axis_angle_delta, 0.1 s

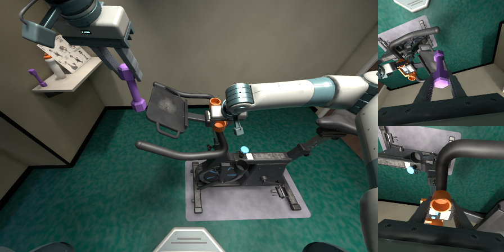R 579 -143 1037, 44 1 -90, -2 100 0, 57. L 509 170 1318, 44 -7 -89, 16 99 0, 40. Base. Head 0 47. Camera 133 1 1506, 68 0 -73, 0 -100 0

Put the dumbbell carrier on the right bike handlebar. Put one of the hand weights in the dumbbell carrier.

right position: 0.0 -0.2 -0.3; rotation: -0.02 1.00 0.00 1.6; gripper: 8.2
left position: 0.1 0.0 0.1; rotation: 1.00 -0.01 -0.05 0.1; gripper: 2.9
